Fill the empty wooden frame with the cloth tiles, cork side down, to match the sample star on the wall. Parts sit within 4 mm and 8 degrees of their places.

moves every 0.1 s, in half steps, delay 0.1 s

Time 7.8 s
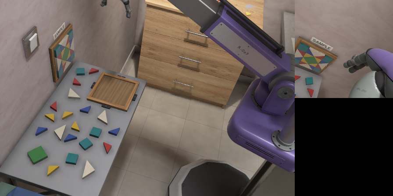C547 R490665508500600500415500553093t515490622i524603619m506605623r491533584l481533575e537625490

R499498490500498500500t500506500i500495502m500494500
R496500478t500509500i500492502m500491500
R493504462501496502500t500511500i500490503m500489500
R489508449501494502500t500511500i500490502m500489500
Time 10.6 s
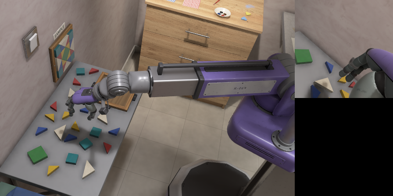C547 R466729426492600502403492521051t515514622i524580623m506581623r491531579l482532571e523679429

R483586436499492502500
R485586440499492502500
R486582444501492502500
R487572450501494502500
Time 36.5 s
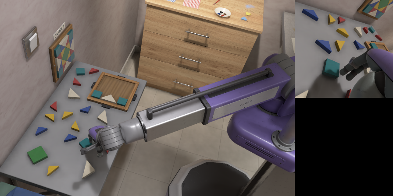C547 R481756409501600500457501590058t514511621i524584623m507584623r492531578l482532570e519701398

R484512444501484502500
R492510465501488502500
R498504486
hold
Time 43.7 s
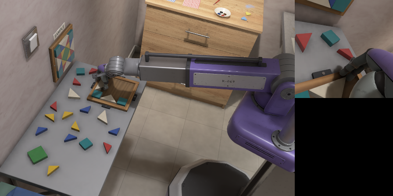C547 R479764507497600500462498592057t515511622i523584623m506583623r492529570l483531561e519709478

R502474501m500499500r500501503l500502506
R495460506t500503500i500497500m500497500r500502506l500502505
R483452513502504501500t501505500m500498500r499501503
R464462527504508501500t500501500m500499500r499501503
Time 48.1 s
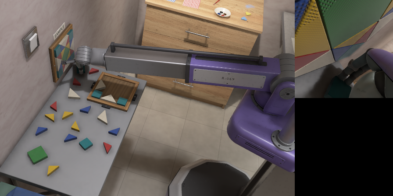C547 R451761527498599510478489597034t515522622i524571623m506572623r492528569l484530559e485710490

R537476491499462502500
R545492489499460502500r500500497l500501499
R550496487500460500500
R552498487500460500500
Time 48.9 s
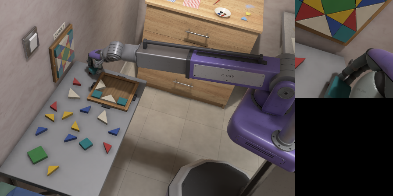C547 R469757522493599507430490570034t515522622i524571623m506572623r492528565l483531556e516705494

R552496487501460502500
R551498489500458500500
R547500490498460499500
R540502493498462499500
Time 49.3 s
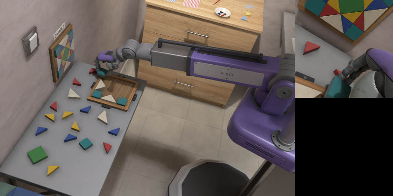C547 R478757520490599505414489550034t515522622i524571623m506572623r492529565l483531556e532705498

R529508494500464500500
R518508497500472500500
hold
R502498501498496501500
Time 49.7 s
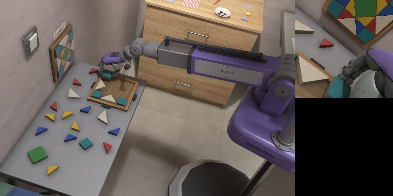C547 R484758518490599502405490528034t515522622i524571623m506572623r492529565l483531556e539706503

R502498499
hold
R502500499
R502508501502502499500
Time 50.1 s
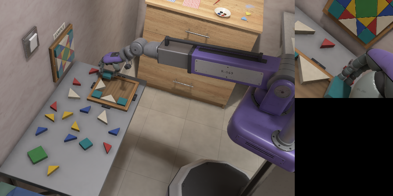C547 R484758518490599501404490526034t515522622i524571623m506572623r492529565l483531556e539706504

R500518500501502498500
R500520500
R502518501
R504514501
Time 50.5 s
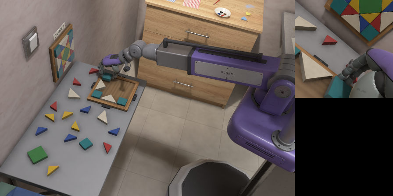C547 R484762518491600502404491527034t515522622i524571623m506572623r492529565l483531556e538708503

R502508501
R497502503
R493500506t502516496i499492499m499492498
Rt501506499i500497500m500497499r500500499
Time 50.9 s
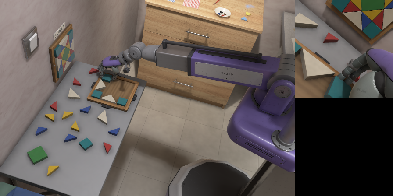C547 R483764518491600502404491527034t515522622i524571623m506572623r492529565l483531556e538710503

R499498502t500499500i500501500m500501500r500500501l500500501
Rr499500500l499500500
Rt500499500i500501500m500501500r500500499l500500499
Ri500501500m500501500r500500499l501500500
Rt500497500i500503500m500503500l501500500
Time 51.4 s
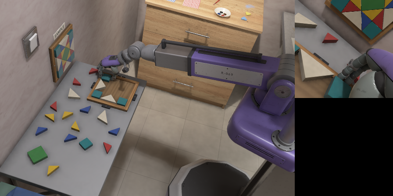C547 R483764519491600502404491527038t515520622i524573623m506573623r492529565l483531556e537711504

Rt500495500i500505500m500505500r500500503l500499504
Rt500496500r500499505l500499507
Rt500498500r499502509l499500507
Rr499502507l500500506
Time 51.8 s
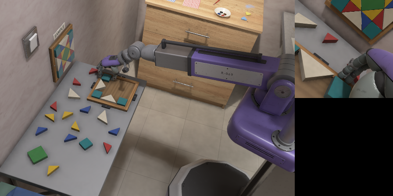C547 R483764519491600502404491527046t515516622i524577623m506578623r492528567l483530559e537711504

R502492501r499501504l500502508
R502476501r500502505l500502507
R500460494t500502500i500499500m500499500l499502506
R496454478500498500500t501507499i499496500m500496499r500501501l500501503
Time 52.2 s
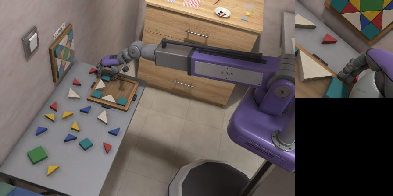C547 R483763519491600502404491527048t515516622i524578623m506579623r491530575l483531566e537709504

R488460460499494498500t500501500i500499500m500498500r500500501
R480476439499492496500t500501500i500498500m500498500l500500501
R474490424499490496500i501500500
R471496415499490496500
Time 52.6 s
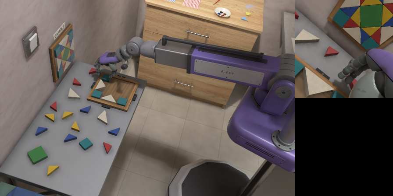C547 R480755511492600501403492524042t515519622i524576623m506576623r492531578l482532570e535702498

R469498409499490496500r500500499
R471498406499490496500i499500500
R471500408499488496500
R471502408499488496500
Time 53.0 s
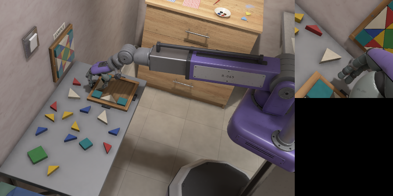C547 R473755492496600501402495517042t515519622i524576623m506576623r492531578l482532570e528701485

R470504413499488496500m500501500
R472508419499490496500
R478512431499492496500
R485512448499494498500
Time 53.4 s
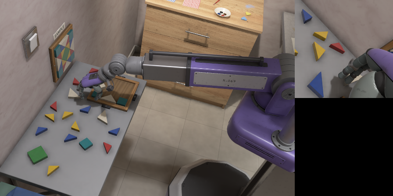C547 R467756474499600501400499509042t515519622i523576623m506576623r492531578l482532570e520702471

R491508469498496499500
R499504488
R501500498
hold
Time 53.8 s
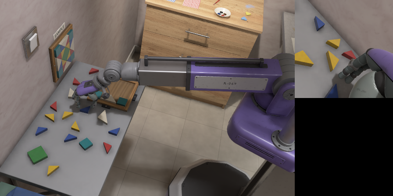C547 R464758466500600500400500506042t515519622i523576623m506577623r492531578l482532570e517704466

hold
hold
R501512502501504502500
R501528502501506502500
R500532500500504500500
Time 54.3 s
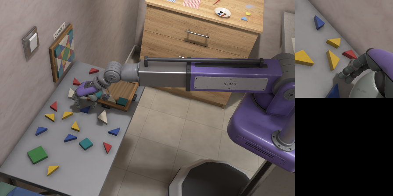C547 R464759466500600500400500507042t515519622i523576623m506577623r492531578l482532570e517705466

R502528499t500502500i500496500m500498500
R502518499t500505500i500493500m500494500
R502510501t500509500i500490500m500491500
Rt500511500m500489500
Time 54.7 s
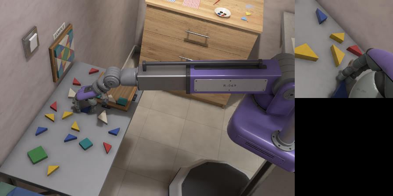C547 R464766466500600500400500508036t515522622i523571623m506573623r492531578l482532570e517710465

R502500501t500509500i500493500m500495500
Rt500498500i500494500m500500499
Rt500505498m500496498r500500499l501500500
Rt501510496i499495499m500492497r500499496l501500497
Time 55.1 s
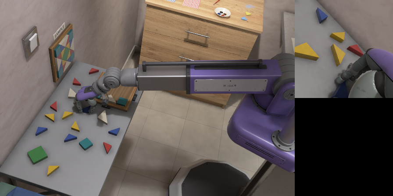C547 R464766466500600500400500508025t515526623i524565623m506569624r492531578l482532570e517710465

Rt501512496i500498499l502499496
Ri500498499r500499496
Rt501511497i500497499m499492498r500499496l502500496
Ri499496500r500499496l501499496
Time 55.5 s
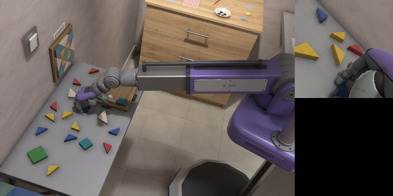C547 R464766466500600500400500508022t515528621i524563622m506568623r492530575l483531567e517710465

Rr500499496
Rr500499496l501499496
Rm501492497r500499496l501500496
R502490501t500511497r500499496
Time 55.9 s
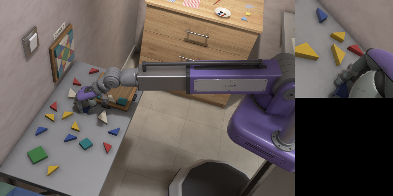C547 R464766466500600500400500508021t515529621i524561623m505567623r492529570l483530562e517710465

R502474501i499497499m500491497r500499496l500500498
R509460508r500500496l500500498
R518452520502502499500
R533460541r500500497l500501499
